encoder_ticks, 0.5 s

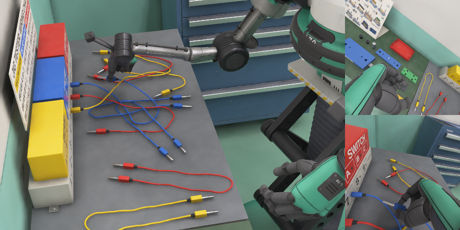R joints 24 15 7 88 -31 -105 113, 483 -483 86, 31 -21 -93, -59 -81 -1, 2, tips 15 34 124, 17 57 125, 7 45 63, -10 41 56, -22 41 51. L joints 53 112 -52 127 119 -35 63, 421 304 318, 14 -81 -57, -81 -42 40, 25, tips 15 -26 124, 21 -67 126, 4 -67 125, -12 -68 122, -27 -69 109. Torso joints 271. Base. Camera 804 769 939, -30 -72 -62, -91 41 -3
2327,2222,2124,3049,1697,851,3332,2,15,34,124,17,57,125,7,45,63,-10,41,56,-22,41,51,2652,3324,1456,3490,3398,1645,2768,25,15,-26,124,21,-67,126,4,-67,125,-12,-68,122,-27,-69,109,271,0,0,2048

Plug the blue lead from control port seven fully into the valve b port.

2393,2211,2040,3035,1716,895,3224,1,17,49,119,19,42,119,7,45,63,-11,43,56,-21,41,51,2651,3324,1457,3490,3398,1644,2769,26,15,-26,124,21,-66,126,4,-67,125,-12,-68,122,-27,-70,109,271,0,0,2048
